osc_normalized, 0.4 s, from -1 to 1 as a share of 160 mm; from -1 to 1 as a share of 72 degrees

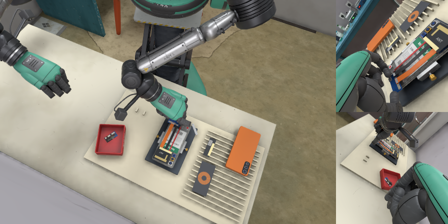R 536 -207 129, 5 19 -98, 27 94 20, 0, tips 21 44 80, 18 47 124, 6 44 74, -10 40 67, -23 39 60. L 533 113 36, -12 16 -98, -32 -94 -12, 17, tips 16 -24 107, 17 -68 108, 7 -44 66, -10 -41 59, -21 -41 53. Base. Camera 836 132 720, -43 -6 -90, -18 98 2

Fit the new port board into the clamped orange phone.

[0.000, 0.000, 0.000, 0.000, 0.000, 0.000, 1.00, 0.000, 0.000, 0.000, 0.000, 0.000, 0.000, 0.000, 0.000, 0.000, 0.000, 0.000, 0.000, 0.000, 0.000, 0.000, 0.001, 0.006, -0.023, 0.012, -0.001, 0.000, 0.96, 0.000, 0.000, 0.000, 0.000, 0.000, 0.000, 0.000, 0.000, 0.000, 0.000, 0.000, 0.000, 0.000, 0.000, 0.000, 0.000, 0.000, 0.000]
